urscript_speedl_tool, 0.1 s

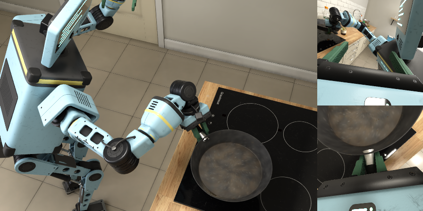R 95 1290 868, 34 86 -39, -80 5 -60, 25. L -222 1072 1376, -7 7 -99, -99 -12 6, 110. Camera 1438, -4 78 62, 100 5 0

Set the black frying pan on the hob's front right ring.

speedl(in_tool([-0.123, -0.084, 0.168, -0.17, 0.00, 0.24]), a=5) # right
rq_move(254) # right
speedl(in_tool([0.000, 0.000, -0.001, 0.00, 0.00, 0.00]), a=5) # left
rq_move(0) # left
